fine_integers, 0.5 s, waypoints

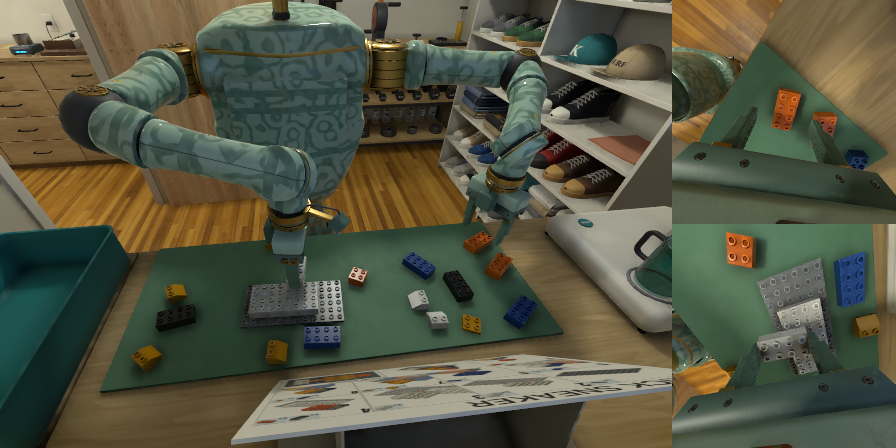R 478 -4 917, -1 1 -100, 99 -14 -1, 62. L 397 418 899, 0 -1 -100, 90 44 0, 71. Base. Camera 880 21 1366, -75 9 -65, 12 99 0
47849,-411,91669,-23649,-20567,10,6230,39686,41796,89918,16541,26637,-66,7130,0,0,0

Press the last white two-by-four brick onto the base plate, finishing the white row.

51209,5117,90199,-22714,-21733,-56,5240,39681,41787,89926,16538,26629,-78,7130,-5,-2,0
